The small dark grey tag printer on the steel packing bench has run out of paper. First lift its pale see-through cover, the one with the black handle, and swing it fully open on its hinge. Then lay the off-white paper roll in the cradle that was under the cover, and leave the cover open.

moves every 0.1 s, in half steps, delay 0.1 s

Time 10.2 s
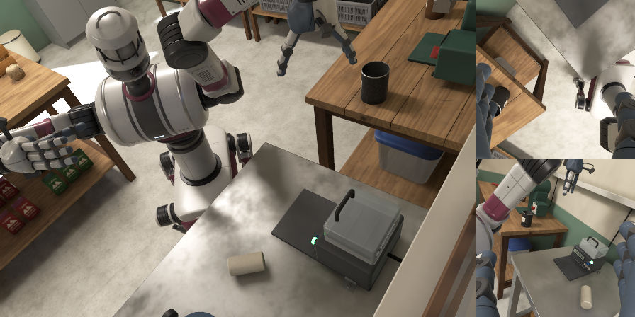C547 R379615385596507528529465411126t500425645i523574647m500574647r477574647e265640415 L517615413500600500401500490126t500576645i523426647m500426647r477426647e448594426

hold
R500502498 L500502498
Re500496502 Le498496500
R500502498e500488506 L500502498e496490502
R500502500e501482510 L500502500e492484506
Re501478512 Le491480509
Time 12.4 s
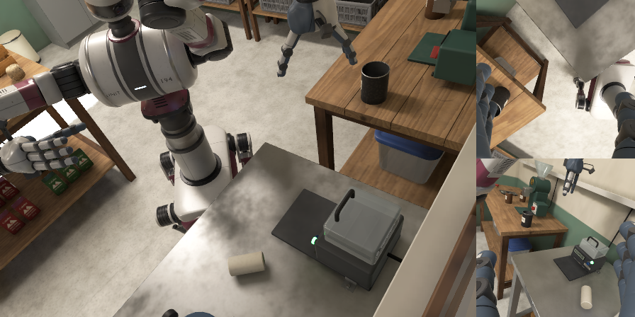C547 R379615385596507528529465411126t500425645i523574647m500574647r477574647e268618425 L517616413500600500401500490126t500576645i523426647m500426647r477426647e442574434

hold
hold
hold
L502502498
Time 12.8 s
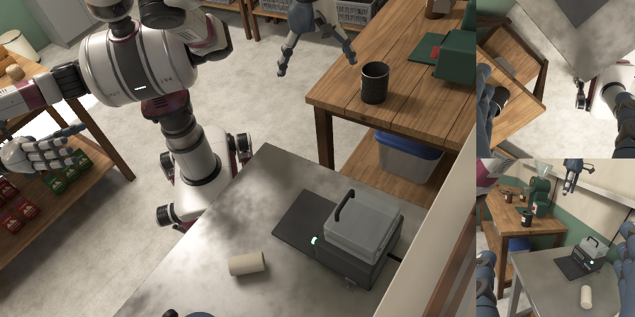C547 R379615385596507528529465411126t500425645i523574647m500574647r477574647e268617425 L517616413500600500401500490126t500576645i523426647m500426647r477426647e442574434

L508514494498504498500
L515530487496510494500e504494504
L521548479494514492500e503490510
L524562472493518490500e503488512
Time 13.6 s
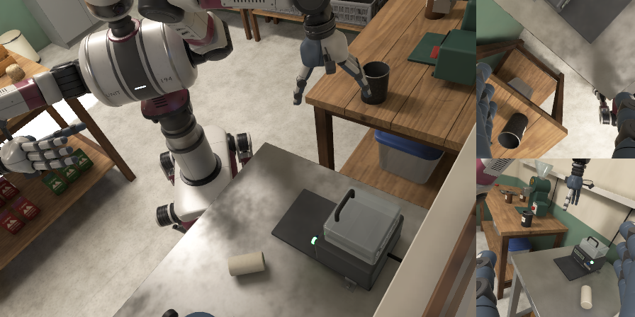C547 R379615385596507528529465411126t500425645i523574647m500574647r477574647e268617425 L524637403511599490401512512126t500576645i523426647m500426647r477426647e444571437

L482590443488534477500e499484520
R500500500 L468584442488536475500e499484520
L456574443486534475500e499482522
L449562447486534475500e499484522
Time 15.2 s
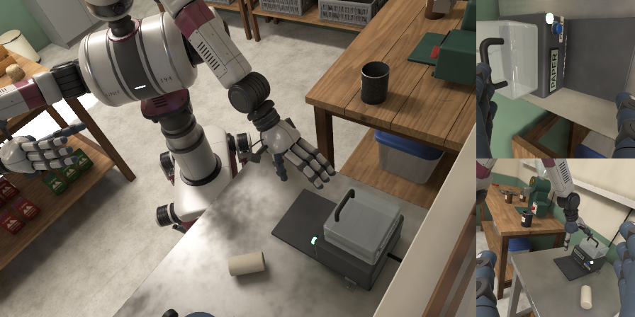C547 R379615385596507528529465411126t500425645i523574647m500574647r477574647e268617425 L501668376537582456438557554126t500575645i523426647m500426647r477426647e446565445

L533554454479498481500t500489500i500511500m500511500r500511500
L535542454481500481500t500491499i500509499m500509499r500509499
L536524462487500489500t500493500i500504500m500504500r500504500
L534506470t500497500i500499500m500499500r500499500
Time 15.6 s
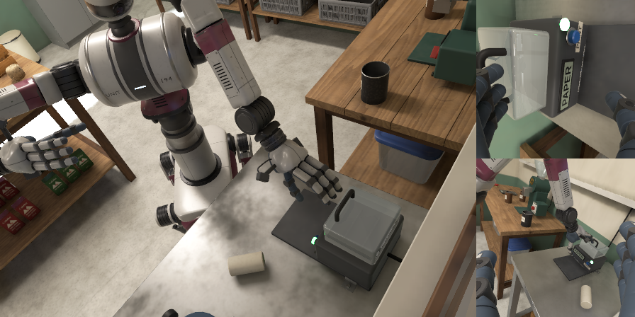C547 R379615385596507528529465411126t500425645i523574647m500574647r477574647e268617425 L507678367546570446445571545104t500562645i523441647m500441647r477441647e460572437

L532490474t500498501i500503500m500503500r500503500
L529478476500502504500t500502500i500502500m500502500r500502500
L536464472503504508500t500499500r500501500
L542458469503504510500t500487501i500506501m500506501r500506501
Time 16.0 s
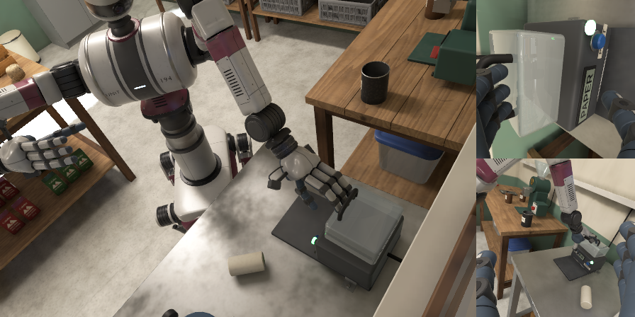C547 R379615385596507528529465411126t500425645i523574647m500574647r477574647e268617425 L514675361545571445445570545100t500561646i523443647m500443647r477444647e463572436

L550456463503504512500t500478501i500511501m500511501r500511501
L557462456503504512500t500482500i500510500m500510500r500509500
L563472452503504512500t500507498i500495499m500495499r500494499
L565482450503504514500i500491499r500490499
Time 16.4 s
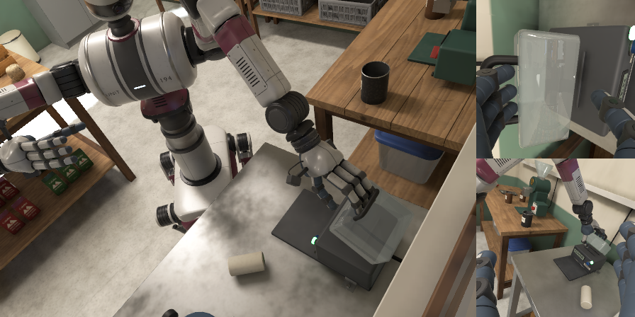C547 R379615385596507528529465411126t500425645i523574647m500574647r477574647e268617425 L524666352538575445441565548074t500544647i523451647m500452647r477452647e466575434

L563490452503504514500i500490499r500489499
L557494456503504512500t500506499i500493499r500493499
L550498463501504508500
L542500467500502506500i500498500
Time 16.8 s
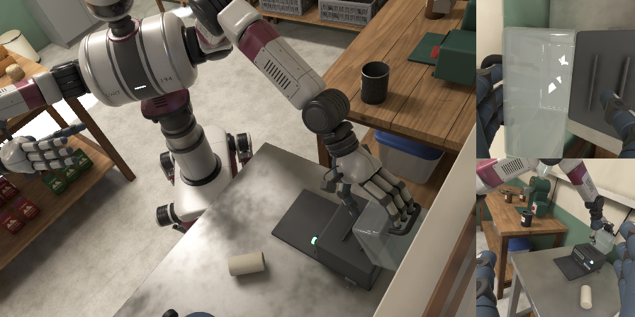C547 R379615385596507528529465411126t500425645i523574647m500574647r477574647e268617425 L537664342529580447437557552097t500558645i523441646m500443647r477441646e475585428

L534494474498500502500i500502501r500500499
L527480478496500496500i500503501r500502500
L513464489494500492500i500503500r500503500
L500456500491500491500i500502500r500503501
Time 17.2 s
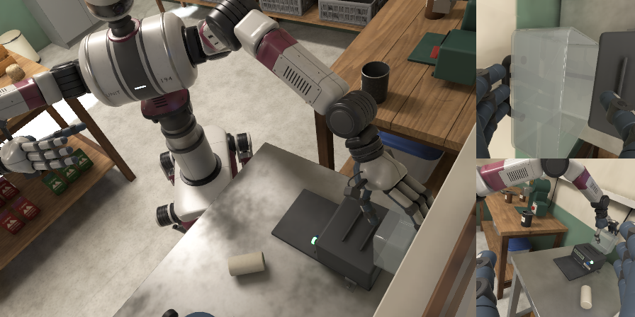C547 R379615385596507528529465411126t500425645i523574647m500574647r477574647e268617425 L544661337528579446437558551097t500558645i523441647m500443647r477440646e478589427

L481458515489500489500
L466468526489500487500
L471480522
hold
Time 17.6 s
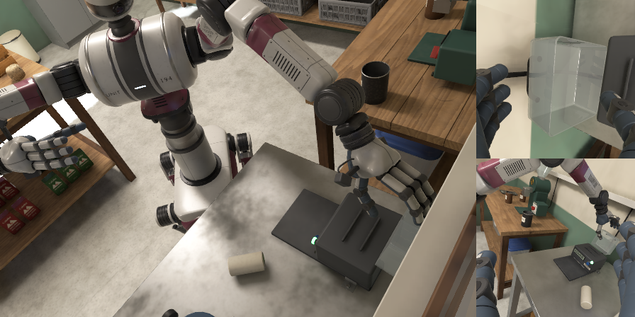C547 R379615385596507528529465411126t500425645i523574647m500574647r477574647e268617425 L539653341534572440442567547097t500558645i523443647m500443647r477443647e474579433

L500502500500500500500
hold
hold
hold
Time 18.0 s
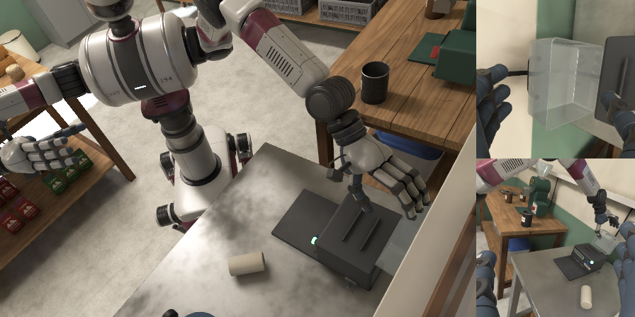C547 R379615385596507528529465411126t500425645i523574647m500574647r477574647e268617425 L539653341535572440442567547097t500558645i523443647m500443647r477443647e474579433

hold
L502502498
hold
hold
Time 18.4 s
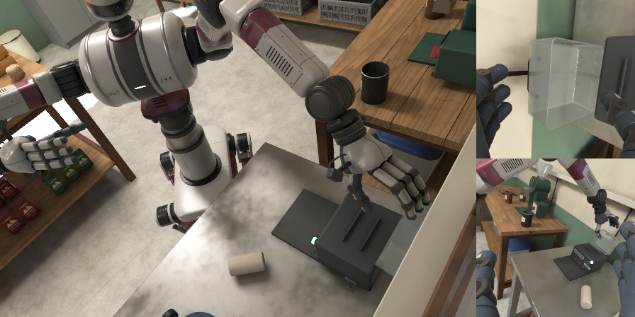C547 R379615385596507528529465411126t500425645i523574647m500574647r477574647e268617425 L539653341535572440442567547097t500558645i523443647m500443647r477443647e474579433

hold
L463498518497494510500t500506500i500495500m500495500r500495500
L426498539491488521500
L405502544490484525500
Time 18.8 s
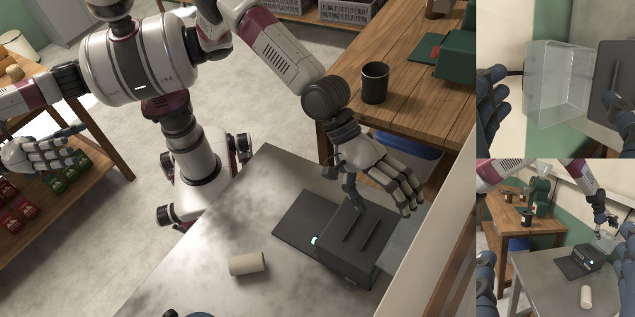C547 R379615385596507528529465411126t500425645i523574647m500574647r477574647e268617425 L532653345532572439435564542104t500562645i523439647m500440647r477440647e471574437

L402514536492484527500t500502500
L401524526492484527500
L399528522492484529500
L399528524494484528500
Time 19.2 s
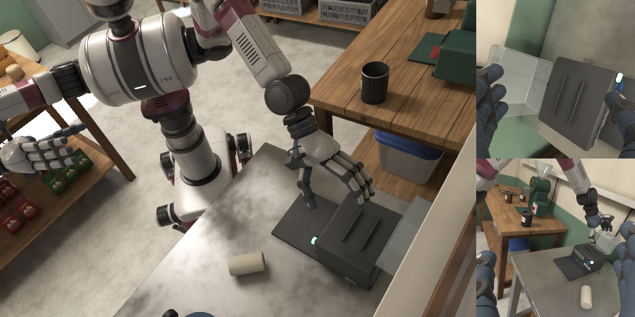C547 R379615385596507528529465411126t500425645i523574647m500574647r477574647e268617425 L510657351525574437420552529107t500564645i523438647m500438647r477438647e465567444

L401530522494484526500
L401532520494484526500
L401532520494484528500
L401530522496484528500
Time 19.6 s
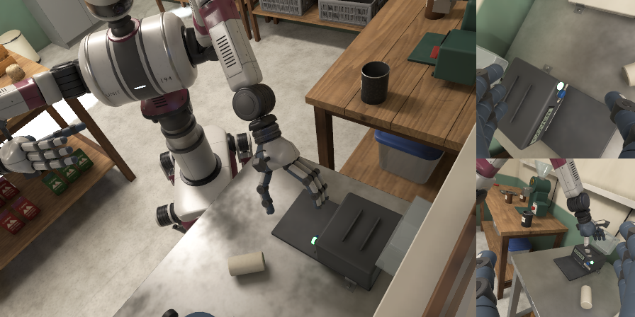C547 R379615385596507528529465411126t500425645i523574647m500574647r477574647e268617425 L489663356519575436408536515108t500564645i523438647m500438647r477438647e465564449

L399532522496484528500
L401536518496482528500
L405542514496484528500e551526487
L416556501498484528500e562546464
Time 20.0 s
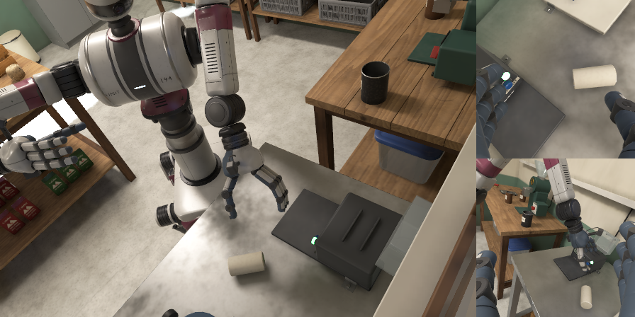C547 R379615385596507528529465411126t500425645i523574647m500574647r477574647e268617425 L467671361512576436401517502108t500564645i523438647m500438647r477438647e472566448

L431566488498484526500e561562448
L456566477497488522500e549568445
L480560475497492516500
L495536484499496508500
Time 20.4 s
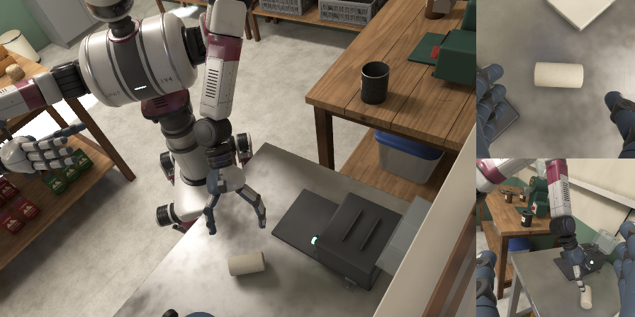C547 R379615385596507528529465411126t500425645i523574647m500574647r477574647e268617425 L457685357506577436400501492108t500564645i523438647m500438647r477438647e482579437

hold
hold
L500500500
L502506496
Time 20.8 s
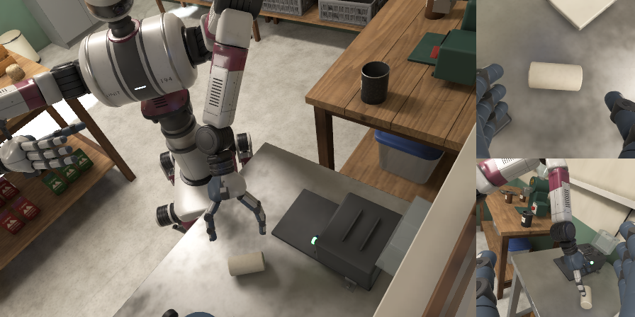C547 R379615385596507528529465411126t500425645i523574647m500574647r477574647e268617425 L457686357505576436400500492108t500564645i523438647m500438647r477438647e483581436

L501528486
L500552474
L502564466
L504562466
